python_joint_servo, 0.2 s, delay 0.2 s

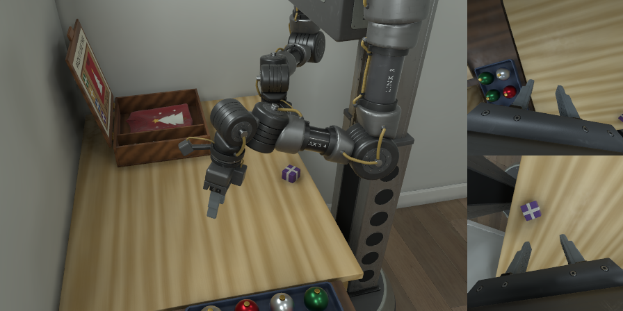R joints -12 5 -46 112 -30 -102 -47, 195 -29 872, 0 0 -100, 85 53 0, 58. L joints -1 8 -8 117 23 -104 -42, 423 279 952, 21 0 -98, -49 -87 -10, 44. Torso joints 944. Base. Camera 545 1004 1610, -18 -79 -58, -97 24 -2
right.servo_j([-0.213, 0.079, -0.798, 1.952, -0.519, -1.775, -0.827])
right.gripper.move(0.058)
left.servo_j([-0.023, 0.133, -0.147, 2.047, 0.394, -1.816, -0.732])
left.gripper.move(0.044)
torso.move(0.944)
base.move(0.000, 0.000, 0.000)

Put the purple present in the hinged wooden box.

right.servo_j([-0.165, 0.096, -0.994, 1.874, -0.559, -1.733, -0.673])
left.servo_j([-0.022, 0.133, -0.147, 2.046, 0.394, -1.816, -0.733])
